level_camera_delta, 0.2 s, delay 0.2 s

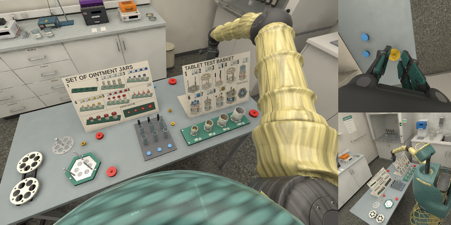R 282 659 946, 0 100 -1, 18 0 98, 28. Base. Head -20 51. Camera 1602, 0 78 62, 100 0 0

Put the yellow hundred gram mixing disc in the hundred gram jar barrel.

R500506500501500500500 B500500500
